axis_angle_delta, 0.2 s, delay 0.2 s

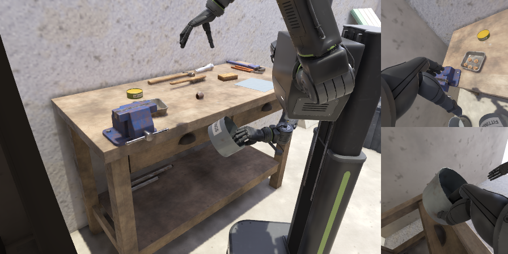R 241 -64 807, 82 -2 -58, 52 45 72, 0, tips 13 33 104, 18 43 105, 4 42 103, -11 45 101, -23 51 91. L 405 -73 1189, 0 0 -100, -100 0 0, 81, tips 13 10 103, 18 -89 104, 3 -90 105, -11 -90 102, -24 -88 86. Camera 350 855 1342, 7 -89 -45, -100 -9 1

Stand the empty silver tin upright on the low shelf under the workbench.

right position: 0.0 0.0 -5.1; rotation: 0.28 -0.96 0.07 0.1; thumb: 0.4 3.5 -2.2; index: -0.3 -2.4 -1.4; middle: 0.0 -0.7 -0.5; ring: 0.1 -0.6 -0.2; little: 0.0 0.0 0.0
left position: 0.0 0.0 -5.1; rotation: -0.62 -0.77 -0.16 0.1
